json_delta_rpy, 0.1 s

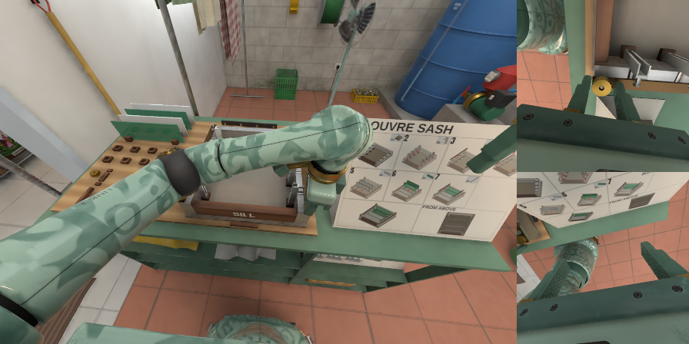R 402 -364 1058, -1 -1 -100, -1 -100 1, 110. L 424 -98 870, 0 -1 -100, 99 -15 0, 35. Base. Head 5 50. Camera 198 7 1245, 64 6 -77, 9 -100 0

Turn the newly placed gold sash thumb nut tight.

{"left": {"position": {"x": -0.4, "y": 0.0, "z": 0.1}, "rotation": {"roll": 0.0, "pitch": 0.0, "yaw": 5.6}}}
